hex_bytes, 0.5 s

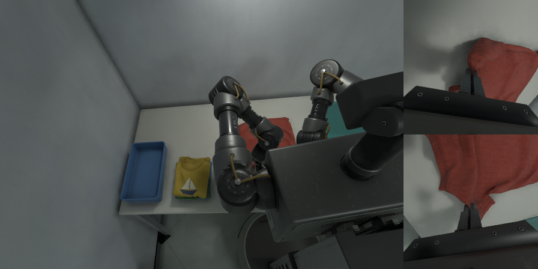R 335 990 456, 0 98 20, 1 -20 98, 2. L 130 991 459, 0 98 21, 2 -21 98, 4. Base. Camera 1074, -12 83 55, 99 14 0

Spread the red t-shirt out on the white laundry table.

85F65D9618567F2804FFF74066295E85D7F5801F43800800800
